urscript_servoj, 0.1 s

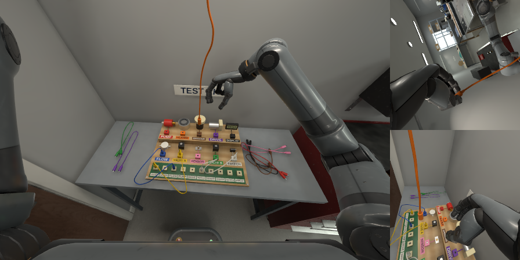R joints 46 48 -20 114 85 -84 19, 540 -80 336, -24 25 -94, 70 72 1, 37, tips 17 20 124, 26 73 125, 6 73 125, -13 41 66. L joints 108 45 -17 77 115 -81 -76, 475 -14 830, 67 -65 -35, 70 72 0, 6, tips 17 -33 124, 24 -56 124, 6 -55 124, -14 -43 56. Torso joints 750. Base. Head 0 49. Camera 129 0 643, 66 0 -75, 0 -100 0
servoj([0.8024, 0.8426, -0.3530, 1.9845, 1.4905, -1.4617, 0.3295]) # right
rq_move(158) # right
set_thumb([0.017, 0.020, 0.124]) # right
set_index([0.026, 0.073, 0.125]) # right
set_middle([0.006, 0.073, 0.125]) # right
set_ring([-0.013, 0.041, 0.066]) # right
servoj([1.8808, 0.7936, -0.2904, 1.3496, 2.0032, -1.4103, -1.3276]) # left
rq_move(238) # left
set_thumb([0.017, -0.033, 0.124]) # left
set_index([0.024, -0.056, 0.124]) # left
set_middle([0.006, -0.055, 0.124]) # left
set_ring([-0.014, -0.043, 0.056]) # left
set_torso([0.750])
set_base([0.000, 0.000, 0.0000])
set_head([-0.0001, 0.8485])

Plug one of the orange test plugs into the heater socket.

set_index([0.025, 0.073, 0.125]) # right
set_middle([0.006, 0.073, 0.124]) # right
servoj([1.8800, 0.7946, -0.2896, 1.3504, 2.0034, -1.4100, -1.3270]) # left
rq_move(255) # left
set_thumb([0.018, -0.046, 0.120]) # left
set_index([0.023, -0.050, 0.122]) # left
set_middle([0.006, -0.046, 0.120]) # left
set_ring([-0.013, -0.043, 0.056]) # left
set_base([0.000, 0.000, 0.0001])
